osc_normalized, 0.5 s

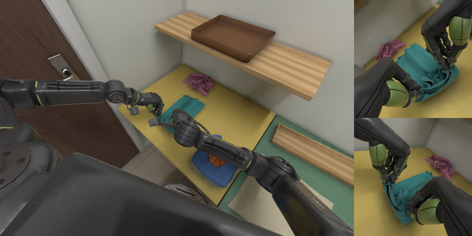R 376 153 81, 4 31 -95, 98 19 10, 0, tips 14 44 124, 22 51 126, 3 55 125, -12 46 121, -27 49 110. L 411 238 84, 2 -15 -99, -80 59 -10, 0, tips 15 -39 125, 21 -52 126, 4 -54 124, -13 -48 122, -27 -49 109. Base. Head 20 56. Camera 89 27 600, 53 19 -83, 34 -94 0

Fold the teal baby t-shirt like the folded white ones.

[0.203, -0.082, 0.149, 0.006, 0.022, 0.040, 1.00, 0.000, 0.000, 0.000, 0.000, 0.000, 0.000, 0.000, 0.000, 0.000, 0.000, 0.000, 0.000, 0.000, 0.000, 0.000, 0.209, -0.086, 0.149, -0.007, 0.016, -0.016, 1.00, 0.000, 0.000, 0.000, 0.000, 0.000, 0.000, 0.000, 0.000, 0.000, 0.000, 0.000, 0.000, 0.000, 0.000, 0.000, 0.000, 0.000, 0.000, 0.000, 0.000]
